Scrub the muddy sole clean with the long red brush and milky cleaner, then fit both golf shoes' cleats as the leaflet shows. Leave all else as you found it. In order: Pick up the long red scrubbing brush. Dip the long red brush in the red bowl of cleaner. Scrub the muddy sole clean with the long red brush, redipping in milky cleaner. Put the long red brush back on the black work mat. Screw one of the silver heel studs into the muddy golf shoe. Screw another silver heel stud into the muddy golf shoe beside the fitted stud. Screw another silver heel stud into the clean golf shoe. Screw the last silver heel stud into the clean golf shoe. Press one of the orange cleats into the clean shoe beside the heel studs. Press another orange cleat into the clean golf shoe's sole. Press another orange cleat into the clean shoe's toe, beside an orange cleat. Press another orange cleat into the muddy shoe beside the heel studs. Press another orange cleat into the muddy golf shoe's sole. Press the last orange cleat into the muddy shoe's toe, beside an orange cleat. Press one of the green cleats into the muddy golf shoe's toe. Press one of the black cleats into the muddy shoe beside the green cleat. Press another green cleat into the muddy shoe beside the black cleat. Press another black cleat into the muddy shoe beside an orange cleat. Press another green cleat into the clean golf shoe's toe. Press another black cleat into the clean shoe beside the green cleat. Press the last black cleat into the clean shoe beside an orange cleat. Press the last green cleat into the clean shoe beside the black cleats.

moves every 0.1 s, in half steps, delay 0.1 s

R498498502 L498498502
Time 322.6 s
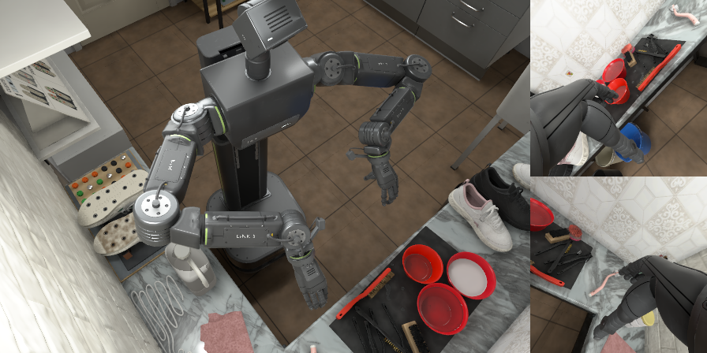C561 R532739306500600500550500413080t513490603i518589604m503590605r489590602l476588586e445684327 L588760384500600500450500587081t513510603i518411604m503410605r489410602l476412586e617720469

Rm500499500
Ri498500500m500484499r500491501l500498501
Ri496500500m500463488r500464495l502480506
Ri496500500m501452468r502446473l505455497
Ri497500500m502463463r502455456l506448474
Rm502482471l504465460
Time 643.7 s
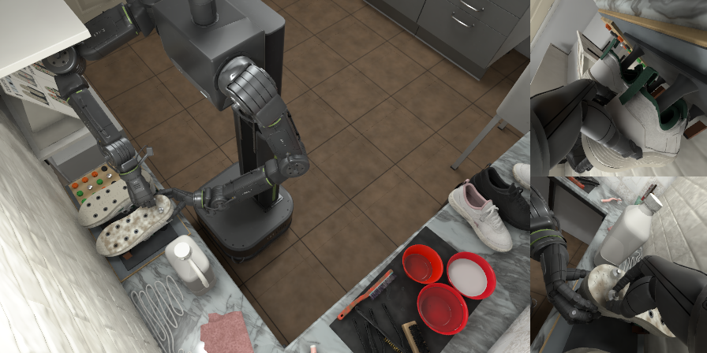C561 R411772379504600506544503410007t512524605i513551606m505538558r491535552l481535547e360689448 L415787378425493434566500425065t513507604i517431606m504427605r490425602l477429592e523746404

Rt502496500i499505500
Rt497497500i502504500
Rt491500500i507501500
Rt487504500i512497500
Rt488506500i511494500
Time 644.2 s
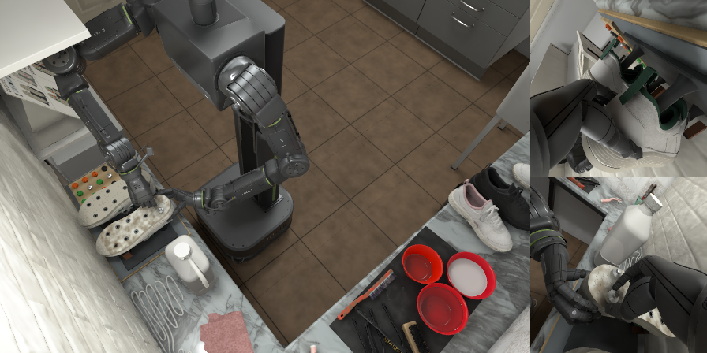C561 R411772379504600506544503410012t506521605i520554606m505538558r491535552l481535547e360689448 L415787378425493434566500425065t513507604i517431606m504427605r490425602l477429592e523746404

Rt495508499i505492499
Rt504511499i498489498
Rt510513498i493487496
Rt512508499
hold
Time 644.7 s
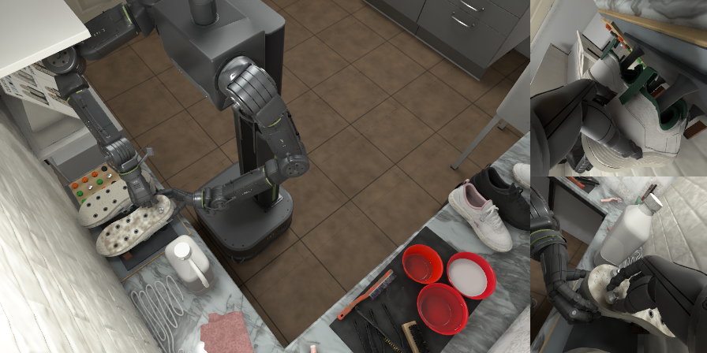C561 R411772379504600506544503410001t503529605i523547606m505538558r491535552l481535547e360689448 L415787378425493434566500425065t513507604i517431606m504427605r490425602l477429592e523746404

hold
Rt510509498i495490496
Rt511510497i495490495
Rt511511496i494489495
Rt511512496
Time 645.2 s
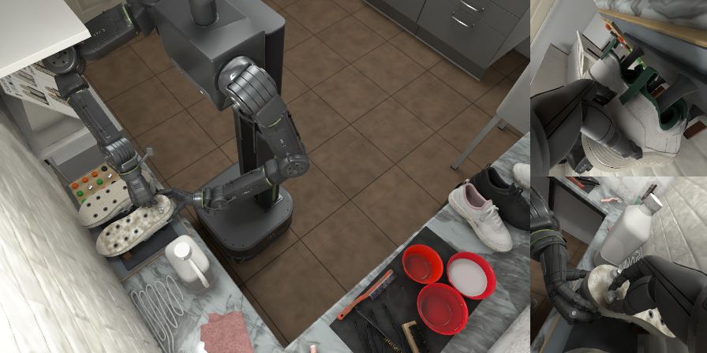C561 R411772378504600506544503410005t507526605i519549606m505538558r491535552l481535547e360689448 L415787378425493434566500425065t513507604i517431606m504427605r490425602l477429592e523746404

hold
Ri499487496
Rt504500500i498501500
Rt503498500i498503500
Rt503496500i499505500
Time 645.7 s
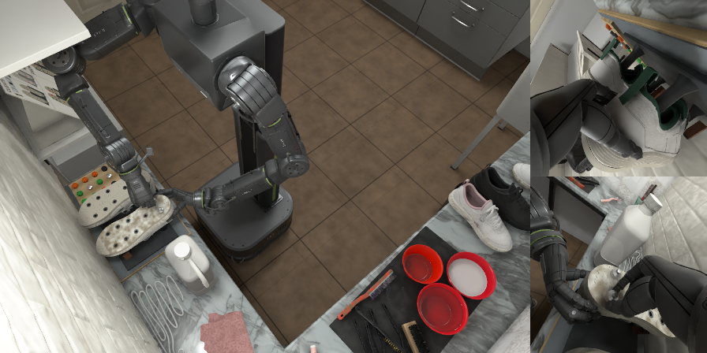C561 R411772379504600506544503410009t513523605i513552606m505538558r491535552l481535547e360689448 L415787378425493434566500425065t513507604i517431606m504427605r490425602l477429592e523746404

Rt500497499i501504499
Rt494499500i506502500
Rt488502500i510499500
R502500502t487505500i512495500
Rt492507500i507493500
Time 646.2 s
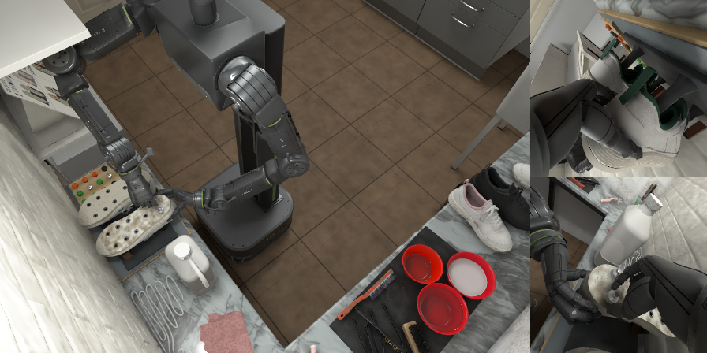C561 R411772379504600506544503410011t504522605i522553606m505538558r491535552l481535547e360689448 L415787378425493434566500425065t513507604i517431606m504427605r490425602l477429592e523746404

Rt501510499i501491498
Rt508513499i495488497
Rt510513498i493486496
Rt511508499i494491497
hold
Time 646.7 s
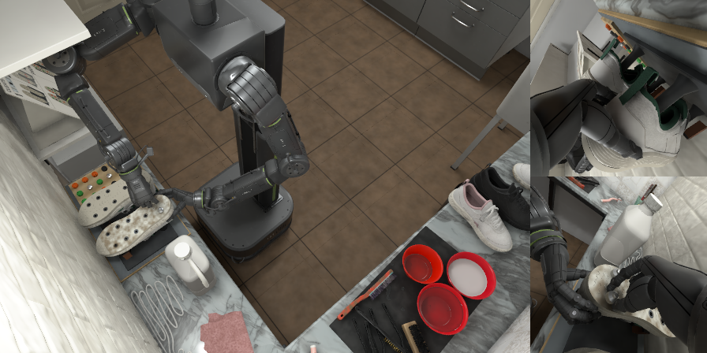C561 R411772379504600506544503410001t503529605i523546606m505538558r491535552l481535547e360689448 L415787378425493434566500425065t513507604i517431606m504427605r490425602l477429592e523746404

R500500502
Rt510509498
Rt510510498
Rt510510497
Ri496490495
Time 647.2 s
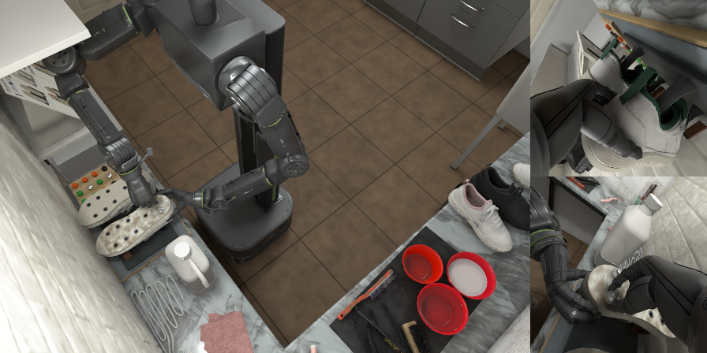C561 R411772379504600506544503410003t505527605i521548606m505538558r491535552l481535547e360689448 L415787378425493434566500425065t513507604i517431606m504427605r490425602l477429592e523746404

Rt510511497
hold
Rt500499500i501502500
Rt498496500i503504500
Rt497496500
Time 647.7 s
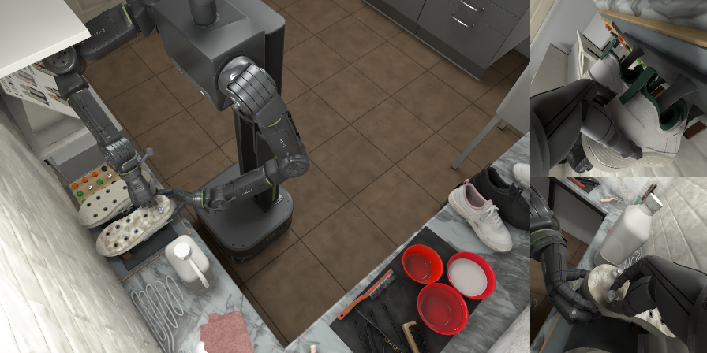C561 R411772379504600506544503410007t507524605i519551606m505538558r491535552l481535547e360689448 L415787378425493434566500425065t513507604i517431606m504427605r490425602l477429592e523746404

Rt496498500i503502500
Rt495501500i504499500
Rt495503499i505497500
Rt497505500i504496500
Rt501507500i500494500
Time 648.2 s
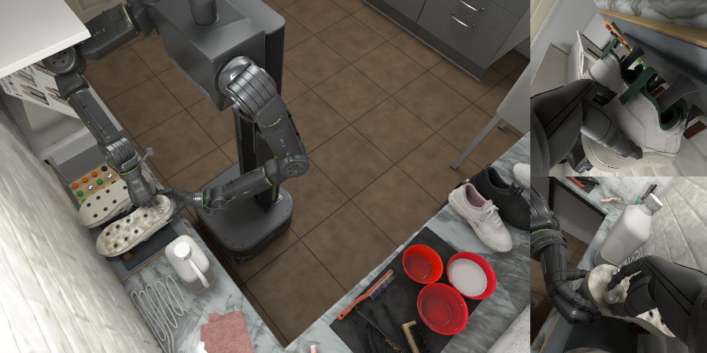C561 R411772379504600506544503410007t500525605i525550606m505538558r491535552l481535547e360689448 L415787378425493434566500425065t513507604i517431606m504427605r490425602l477429592e523746404

Rt507510500i495490498
Rt510513498i492487496
Rt512508499i494490496
Rt511507499
Ri497491497
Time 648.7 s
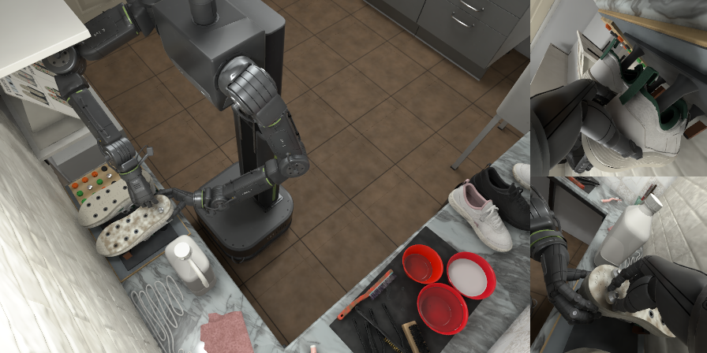C561 R411772379504600506544503410001t504528605i522547606m505538558r491535552l481535547e360689448 L415787378425493434566500425065t513507604i517431606m504427605r490425602l477429592e523746404

hold
hold
Ri496490496
Ll501503500
hold
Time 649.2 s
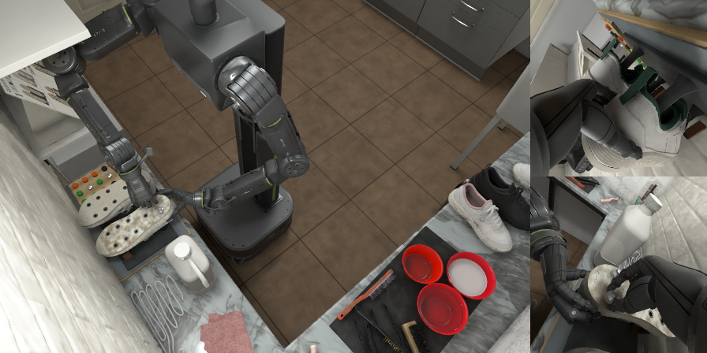C561 R411772379504600506544503410002t505528605i522547606m505538558r491535552l481535547e360689448 L415787378425493434566500425065t513507604i517431606m504427605r490425602l477429592e523746404

hold
Rt506511497i496489495
Rt502506499i499495498
Rt497499499i503501499 Lt498467502m500514498l500504501
Rt497497500i504503500
Rt499495500i500505500
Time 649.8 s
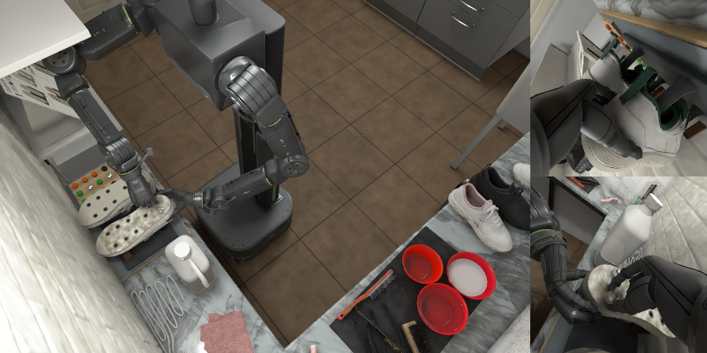C561 R411772379504600506544503410004t502527605i524548605m505538558r491535552l481535547e360689448 L415787378425493434566500425066t513507604i517431606m503427605r490425602l477429592e523746404

Rt505494500i495506500
Rt510494500i491506500
Rt510496500i490504500
Rt499501500i500501500m500500501
Rt502501500i498503500m500499504r500499503l500500501
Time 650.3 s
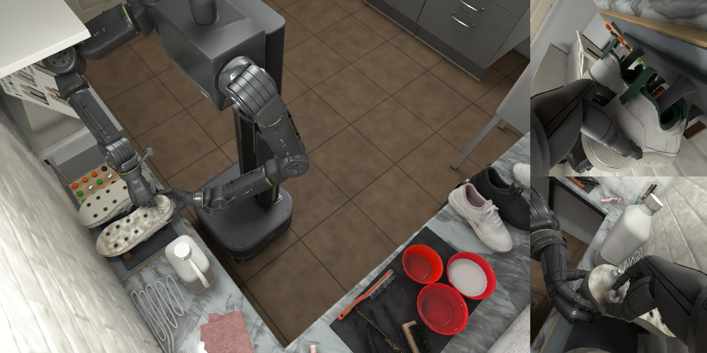C561 R411772379504600506544503410013t511520605i515555605m505538558r491535552l481535547e360689448 L415787378425493434566500425066t513507604i517431606m503427606r490425602l477429592e523746404

Ri498503500l501498503
Rt504506500i496500500m500499503r500499503
Rt502508499i498497500r500499502
Ri499496500
Rt501502499i500495500
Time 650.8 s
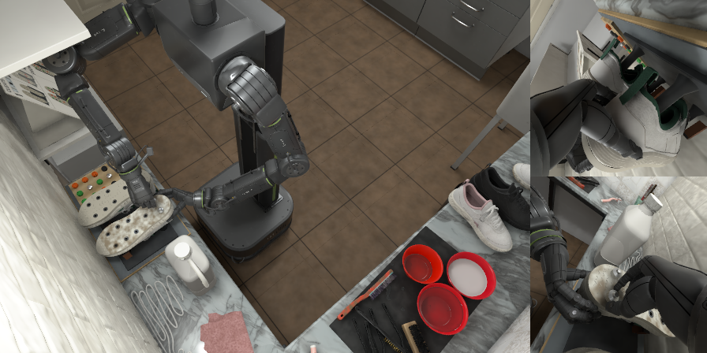C561 R411772379504600506544503410009t512524605i513554605m505537562r492534555l482533550e360689448 L415787378425493434566500425066t513507604i517431606m503427606r490425602l477429592e523746404

Ri500495500
Rt501504499i500498499
Rt501509498i501495498r500500499
Rt501514497i501491497m500500497r500500498l500500498
Rt502516496i502489497l501500498
Rr500500497
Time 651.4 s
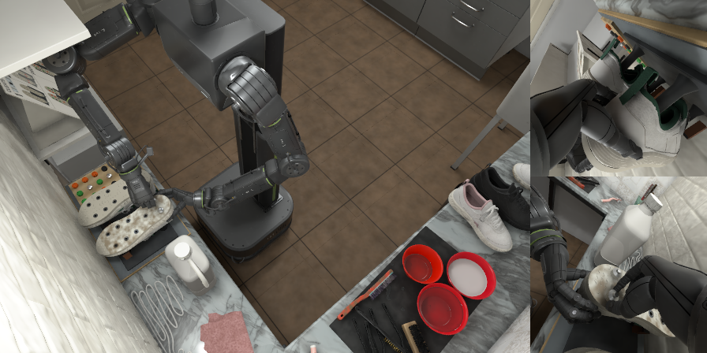C561 R411772379504600506544503410007t512525605i513552605m506537561r492534554l482533549e360689448 L415787378425493434566500425066t513507604i517431606m503427606r490425602l477429592e523746404

Rt501514496i502489496m500500497l501500498
Rr500500498
Rm500500497r500500498l500500498
hold
Rm500500498r500500498l500500498
hold
Rm500500498r500500498l500501498
hold
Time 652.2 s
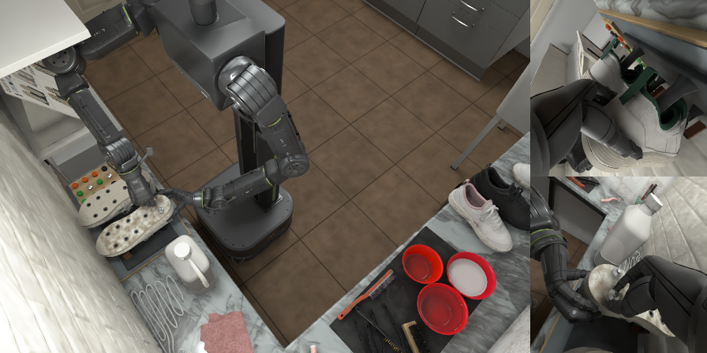C561 R411772379504600506544504410006t512525605i513552605m506537554r492533549l482534544e360689448 L415787378425493434566500425066t513507604i517431606m503427606r490425602l477429592e523746404

hold
Rt501508498i501493498m500500502r500500501l500499501
Rt500496500i500504500r500500503l500499502
Rt499495500i501505500m500500503l500499503
Rt495497500i505503500m500500503r500500503
Rt490501500i509499500
Rt488505500i511495500m500500502r500500502l501500501
Rt491507500i508493500l501500501
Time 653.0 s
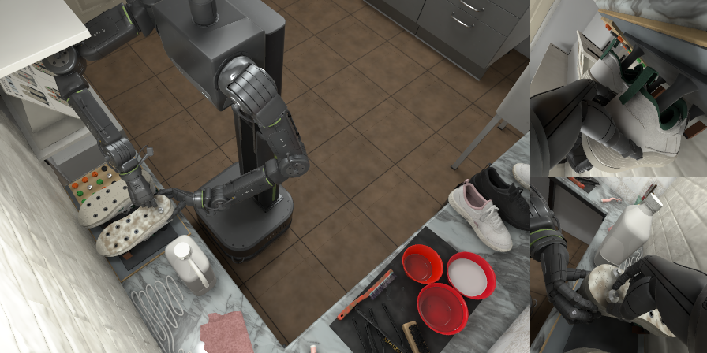C561 R411772379504600506544503410011t505522605i520555605m506537558r492533553l482532547e360689448 L415787378425493434566500425066t513507604i517431606m503427606r490425602l477429592e523746404

Rt499509500i502492499m500500501
Rt507512499i496489497m500500501r500500501l500500501
Rt511513498i493487496
Rt512508499i494491497m500500501l500500501
Rr500500501
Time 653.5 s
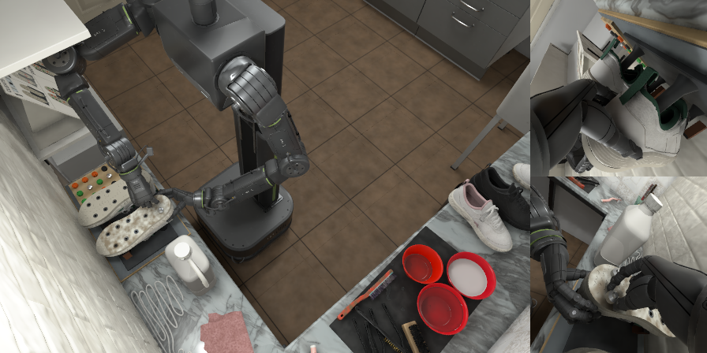C561 R411772379504600506544503410000t502531605i523547605m506537560r492533554l482532548e360689448 L415787378425493434566500425066t513507604i517431606m503427606r490425602l477429592e523746404

Rt511507499
Rt511509498i495491496
Rt511510497i495491495
Rt512511496m500500501
Ri497489495
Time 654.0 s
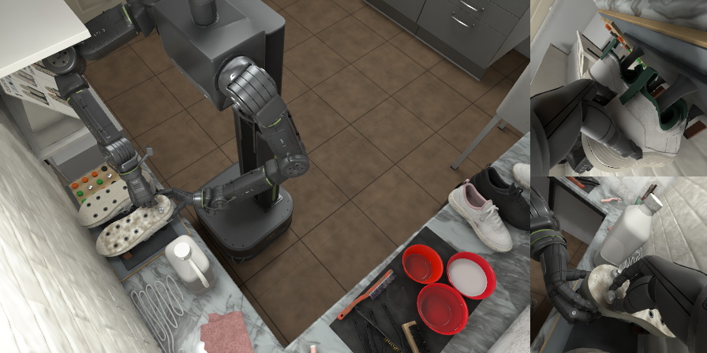C561 R411772379504600506544503410003t505527605i518550605m506537560r492533555l482532549e360689448 L415787378425493434566500425066t513507604i517431606m503427606r490425602l477429592e523746404

Rt511513496
hold
Rt506499500i498502500
Rt505496500i498505500
Rt504495500i498506500
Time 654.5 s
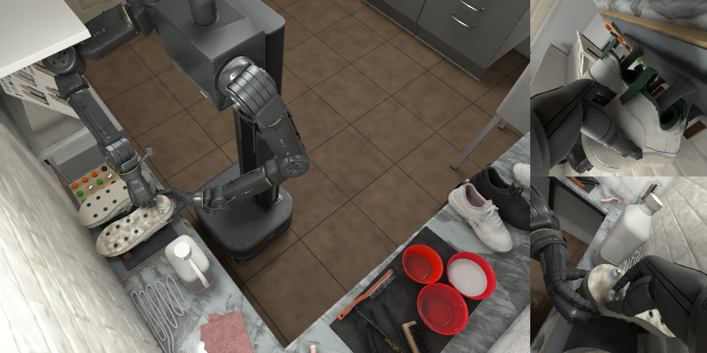C561 R411772379504600506544504410007t509525605i514552605m506537561r492533555l482532549e360689448 L415787378425493434566500425066t513507604i517431606m503427606r490425602l477429592e523746404

Rt500497500i502504500
Rt493500500i508500500
Rt488504500i512496500l500500501
Rt488506500i511493500
Rt495508500i505493500
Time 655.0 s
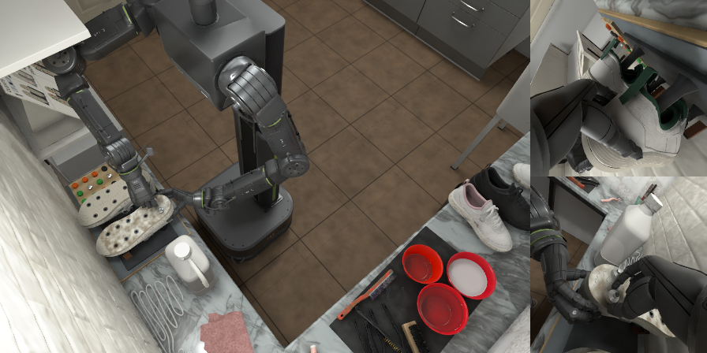C561 R411772379504600506544503410010t503523605i522554605m506537561r492533555l482532549e360689448 L415787378425493434566500425066t513507604i517431606m503427606r490425602l477429592e523746404

Rt504511499i498490498
Rt510513498i493487496
Rt513509499
Ri495491497
hold
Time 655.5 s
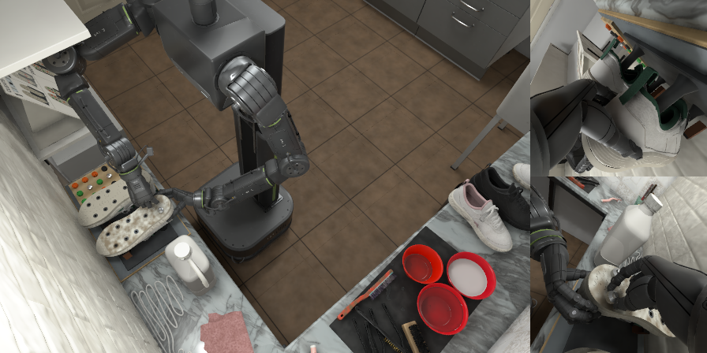C561 R411772379504600506544503410000t503531605i523547605m506537561r492533555l482532550e360689448 L415787378425493434566500425066t513507604i517431606m503427606r490425602l477429592e523746404

Rt510507498i495491496
Rt511508497
Ri494490495
Rt511511496
Rt511512496i496489495
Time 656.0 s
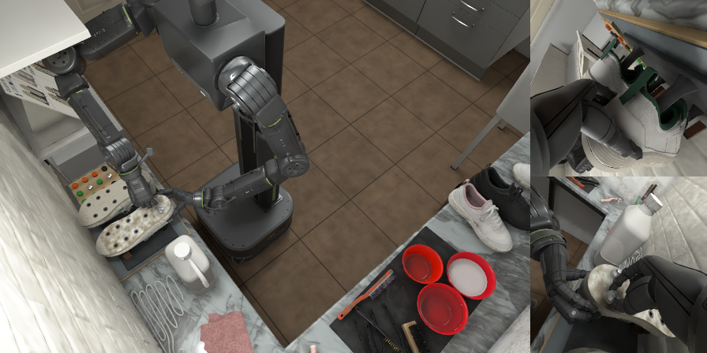C561 R411772378504600506544503410003t506527605i518550605m506537561r492533555l482532550e360689448 L415787378425493434566500425066t513507604i517431606m503427606r490425602l477429592e523746404

hold
Rt506500500i498501500
Rt505498500i499504500
Rt504495500i499506500
R502500502t502496500i501504500
